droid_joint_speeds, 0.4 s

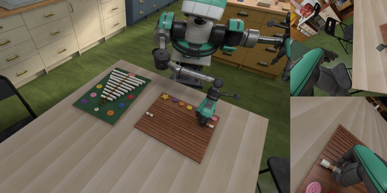R joints 93 -4 -86 70 39 -91 92, 594 122 24, 0 1 -100, 95 -30 0, 4, tips 15 32 124, 16 58 126, 6 43 72, -10 40 63, -21 39 57. L joints 116 86 -58 119 86 -99 40, 454 366 318, 0 0 -100, -98 -18 0, 96, tips 15 12 123, 21 -106 124, 4 -106 125, -13 -107 122, -28 -104 102. Torso joints 129. Base. Camera 1214 -52 760, -69 -17 -70, -26 97 2

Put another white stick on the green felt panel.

[0.05, 0.01, 0.06, 0.05, 0.03, -0.07, -0.03, 1.00, 0.000, 0.005, -0.001, 0.002, -0.005, -0.002, 0.000, 0.000, -0.010, 0.000, 0.000, -0.007, 0.001, 0.002, -0.007, 0.00, 0.00, 0.00, 0.01, 0.00, 0.00, 0.00, 0.00, 0.000, 0.000, 0.000, 0.000, 0.000, 0.000, 0.000, 0.000, 0.000, 0.000, 0.000, 0.000, 0.000, 0.000, 0.000, 0.000, 0.000, 0.000, 0.000]
